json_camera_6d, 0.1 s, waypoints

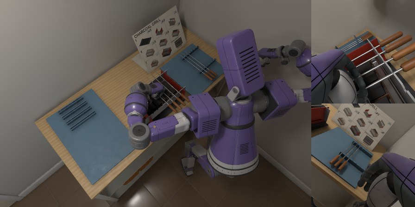R 616 -237 1222, -1 46 89, -76 -58 29, 28, tips 15 25 124, 23 69 125, 6 68 125, -10 40 66. L 26 -46 1267, 17 45 88, -73 66 -20, 0, tips 18 -37 106, 19 -52 109, 7 -45 63, -10 -43 56. Base. Camera 1222, 1 -46 -89
{"right": {"position": [0.616, -0.237, 1.222], "rotation": [-0.654, 0.668, -0.356, -0.757, -0.584, 0.294], "gripper": 0.028, "thumb": [0.015, 0.025, 0.124], "index": [0.023, 0.069, 0.125], "middle": [0.006, 0.068, 0.125], "ring": [-0.010, 0.040, 0.066]}, "left": {"position": [0.026, -0.046, 1.267], "rotation": [0.665, 0.602, -0.441, -0.726, 0.659, -0.195], "gripper": 0.000, "thumb": [0.018, -0.037, 0.106], "index": [0.019, -0.052, 0.109], "middle": [0.007, -0.045, 0.063], "ring": [-0.010, -0.043, 0.056]}, "base": [0.000, 0.000, 0.000]}

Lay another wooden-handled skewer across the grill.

{"right": {"position": [0.616, -0.238, 1.221], "rotation": [-0.650, 0.672, -0.356, -0.760, -0.579, 0.294], "gripper": 0.028, "thumb": [0.015, 0.025, 0.124], "index": [0.023, 0.069, 0.125], "middle": [0.006, 0.068, 0.125], "ring": [-0.010, 0.040, 0.066]}, "left": {"position": [0.026, -0.050, 1.259], "rotation": [0.666, 0.602, -0.441, -0.726, 0.660, -0.195], "gripper": 0.007, "thumb": [0.018, -0.028, 0.106], "index": [0.018, -0.063, 0.108], "middle": [0.007, -0.044, 0.068], "ring": [-0.010, -0.041, 0.060]}, "base": [0.000, 0.000, 0.000]}
